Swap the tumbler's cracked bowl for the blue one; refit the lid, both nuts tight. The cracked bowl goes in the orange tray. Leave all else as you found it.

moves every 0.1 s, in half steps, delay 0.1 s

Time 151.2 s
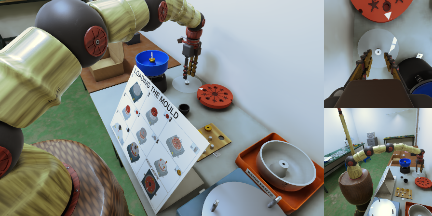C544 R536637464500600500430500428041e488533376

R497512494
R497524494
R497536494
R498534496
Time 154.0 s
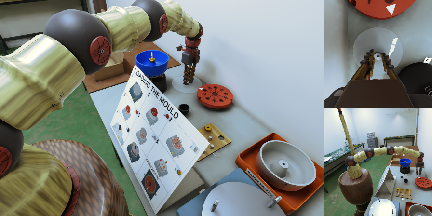C544 R536648464500600500430500428023e489541377

R497452494501496499500
R500420497501486499500
R498408493500472500500
R500396494500456500500
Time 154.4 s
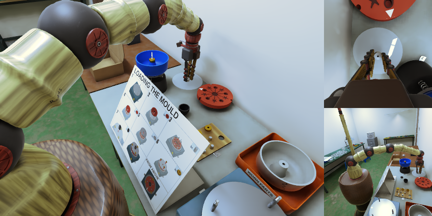C544 R536640464500600500433500426023e488534376

R500392494499444501500
R500390497499440501500
R500388497499440501500
R498388496500440500500
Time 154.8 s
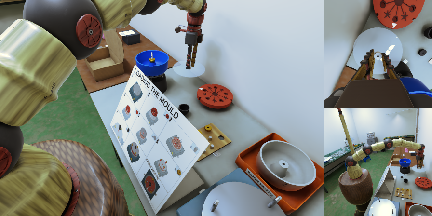C544 R536619464500600500464500407023e487521374

R493390493500440500500
R471402490500440500500
R446416488500438500500
R419444485500438500500
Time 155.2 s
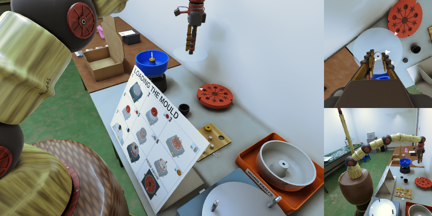C544 R534598464500600500507500400023e484509371

R403470482499440501500
R396490481499440501500
R396492481499440501500
R396492481500440500500
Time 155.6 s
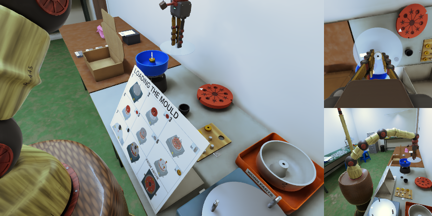C544 R515591461500600500549500413023e474494367

R399490481500442500500
R404490481499452501500
R417494484499464501500
R444508490500480503500
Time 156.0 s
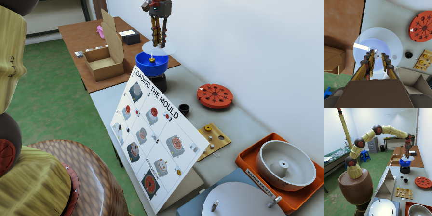C544 R492590457501600500581499441023e460482362

R471520493500492503500
R491516495
R498502496500500500500
hold
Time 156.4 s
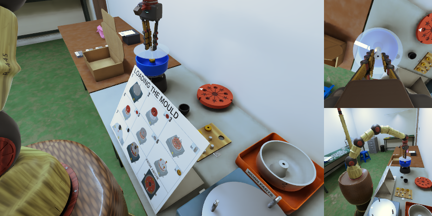C544 R486594456500600500585500447023e459483363

hold
R500502497
R501510499
R501514499
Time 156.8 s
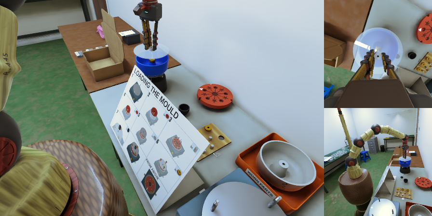C544 R486594456500600500585500447023e459483363

R500510497
hold
hold
hold
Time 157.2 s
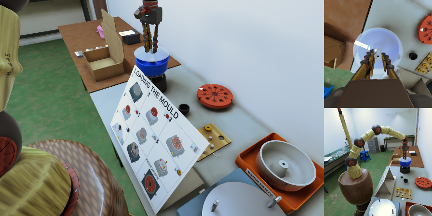C544 R486597456500600500585500447023e459484363

R500508497
R500522497
R500526497
R500518497
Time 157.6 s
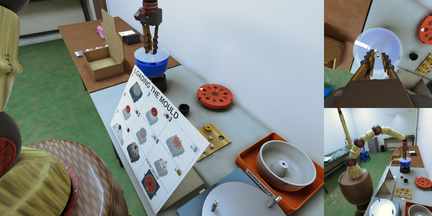C544 R486599456500600500585500447023e460485364

R500512494
R500508494
hold
R500500497
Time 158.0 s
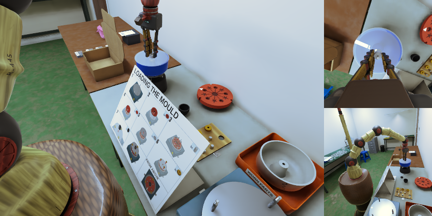C544 R487603456500600500585500447023e460487365

hold
hold
R500498497
R500496497500500500518
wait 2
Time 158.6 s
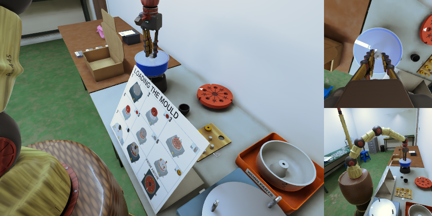C544 R487603456500600500585500447023e460487365

R498494496
R498494496
hold
hold
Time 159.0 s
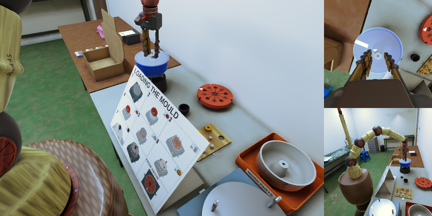C544 R486602456500600500585500447041e460487365

hold
R500492497501500501508
R500476497
R501456493500496500500
R506442478500486500500
R515442457500472500500
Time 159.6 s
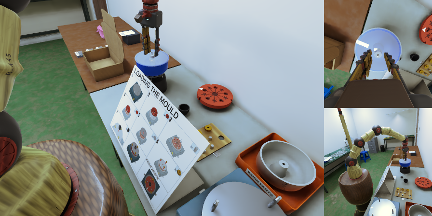C544 R487599456500600500585500447042e460485364

R526462429500454500500
R534488409500438500500
R538506399500432500500
R538508399500430500500
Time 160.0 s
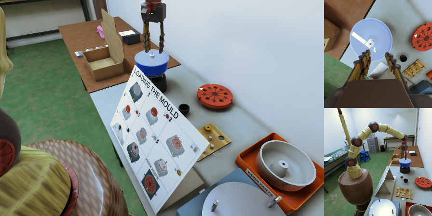C544 R491592444500600500597500475050e460475354

R536512401499430499500
R535520402499430499500
R530544414497430500500
R525566431499428501500
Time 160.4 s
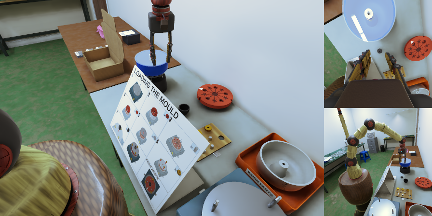C544 R499595424500600501597500525050e463468343

R516588455500428500500
R509596476500430500500
R501600490499430499500
R498600496500432497500
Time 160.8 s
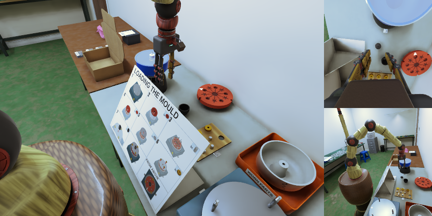C544 R503612414499600500573501569050e468473344

R498592496501444499500
R498580493503458500500
R500558497503476500500
R500540497501490499500
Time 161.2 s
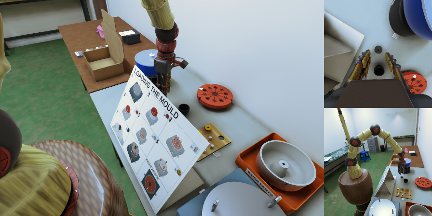C544 R503634413500600500537500593049e472485353

R499516499
R497504497500498500500
R500496497
hold
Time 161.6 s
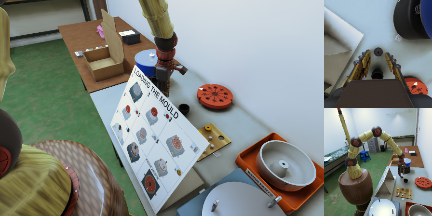C544 R503638413500600500534500594050e473487354

R501498499
R501510499
R501524499
R501536499
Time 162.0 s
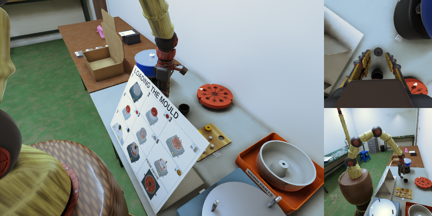C544 R503639413500600500534500594050e473488354

R501538499
R498532496
R498520496
R500508497
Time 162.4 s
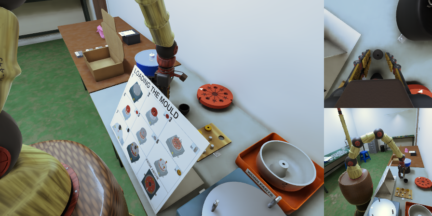C544 R503647413500600499534501594050e475493357

R500500497
hold
R500496497500500500460
R500496497500500500460
R500496497500500500460
hold
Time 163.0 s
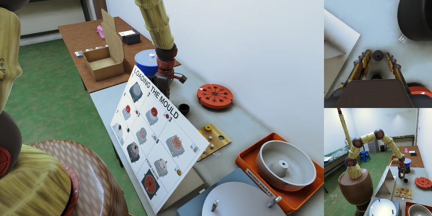C544 R503648413500600499534500594050e475494358

hold
R499496499501500499460
R499496499501500499460
R500496497
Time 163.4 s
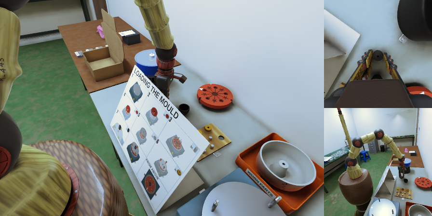C544 R503648413501600500534500594034e475494358

hold
hold
hold
hold
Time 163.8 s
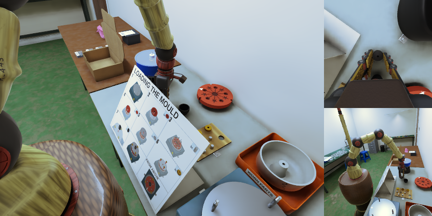C544 R503648413501600500534500594034e475494358

hold
hold
R500498500
hold
Re511506515
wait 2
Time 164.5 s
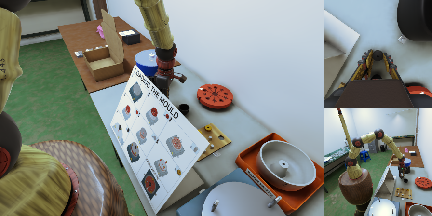C544 R503648414500600500534500594034e475494358

R500476497
R500450497501498501500
R501420499501486501500
R500404497499472501500
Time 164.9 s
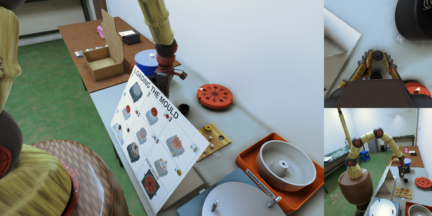C544 R503642414500600501533499594034e474491357

R500392497500458500500
R500386500500450500500
R499386499499446501500
R499384501499446501500
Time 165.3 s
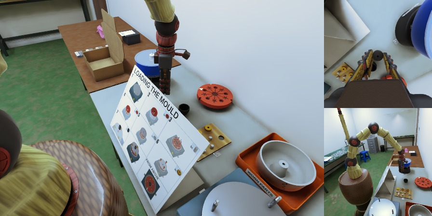C544 R503618414500600501498499600034e469475346

R498386509499446501500
R491392522500446500500
R482408546500446500500
R472430569500446500500
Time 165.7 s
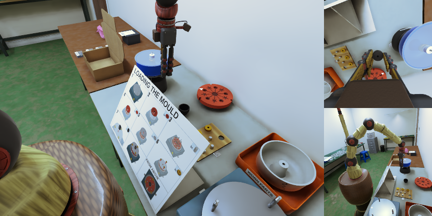C544 R501597418500600501461499592034e464467341

R465458589499446501500
R461478600500446500500
R461490602501446501500
R461492600503448500500
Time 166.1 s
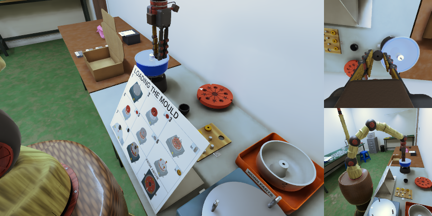C544 R495591436500600499432501573034e462471348

R463492591503456500500
R467494578503466500500
R477506552503480500500
R489518527501490501500
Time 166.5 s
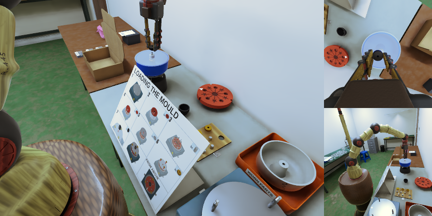C544 R487591455501600499413501550034e459481362

R496516507
hold
hold
hold
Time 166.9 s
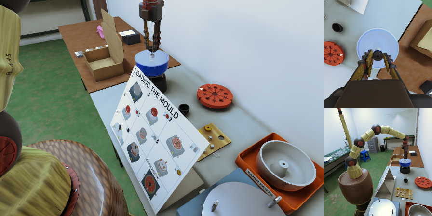C544 R487594457500600500413500549034e459483363

R500504497
R500510497
R500514497
R500510497
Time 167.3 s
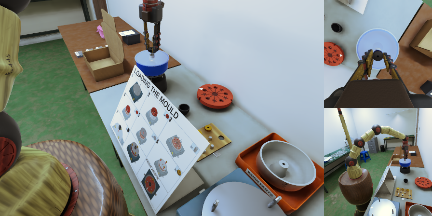C544 R487596457500600499413500549034e459484364

hold
hold
hold
hold
R500504497
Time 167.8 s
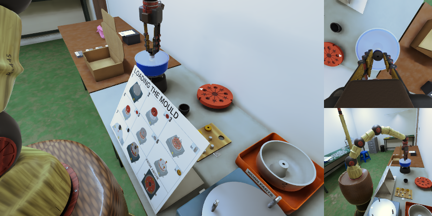C544 R487597457500600500413500549034e460485364

R500512497
hold
hold
R500502497501544499500
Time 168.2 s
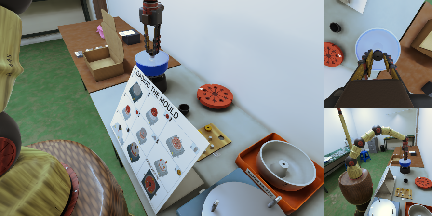C544 R487598457500600499413500549034e460485365

R500502497501588499500
R500502497500608500500
R500502497500610500500
R498502496500612500500
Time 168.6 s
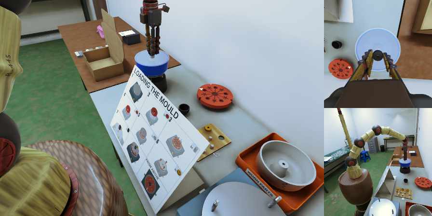C544 R487598457500600500453500588034e460485365

R498502496500612500500
R497502497500610500500
R497502497500610500500
R499502499500610500500
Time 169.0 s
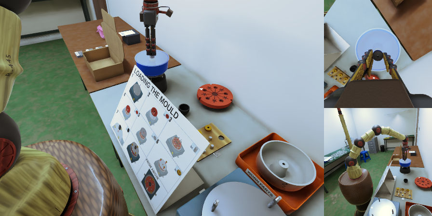C544 R487598457500600500529500596034e460485364

R499502499500612500500
R499502499500612500500
R499502499500610500500
R497502500500610500500
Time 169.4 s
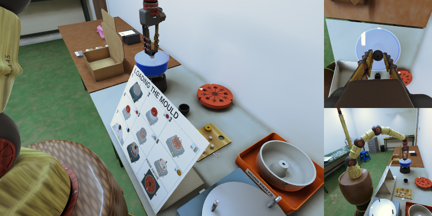C544 R487598456500600500588500547034e460485364

R497502500500612500500
R497502500500612500500
R500502500501610499500
R500502500501610499500
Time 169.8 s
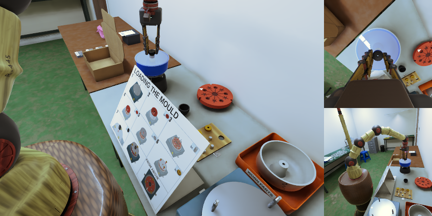C544 R487598456500600499596500471034e460486365

R500502500501612499500
R500502500501612499500
R500502500501610499500
R500502500500610497500
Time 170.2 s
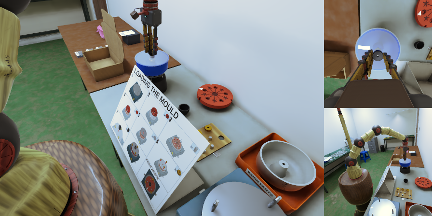C544 R486598456500600500556500417034e460485365

R500502500499612499500
R500502500500612500500
R501502499500610500500
R501502499500610500500
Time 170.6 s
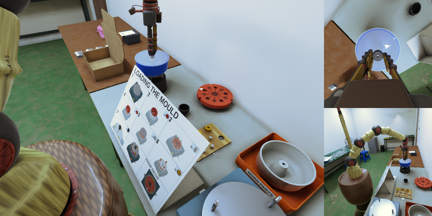C544 R486598457500600500481500402034e460485365

R501500499500612500500
R501500499499612499500
R501500499499610499512
R501500499500610500500
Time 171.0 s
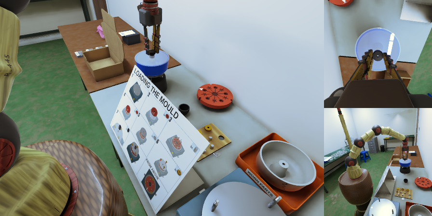C544 R486598457500600500418500443034e460485364

R500500497501604499500
R500500497501564499500
R500498497500514500500
R500494494500454500500
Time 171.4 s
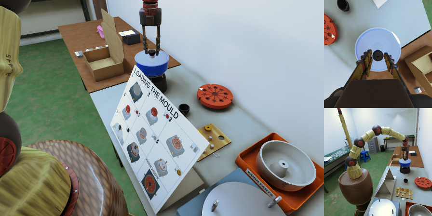C544 R487599457500600500400500506043e460485364

R500492494500410500500
R500492494500388500500
R498494496500384500500
R498496496501382501500
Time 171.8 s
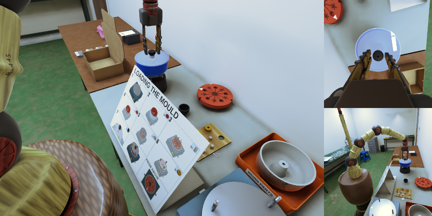C544 R487598457500600500415500447046e460485364

R500496497501382501500
R501496496500384500500
R500496497500384500500
R498496496500384500500
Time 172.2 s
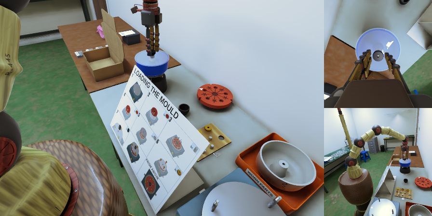C544 R487598457500600500473500404046e460485364

R500496497500384500500
R500496497500382500500
R500496497501382501500
R500496497501384501500
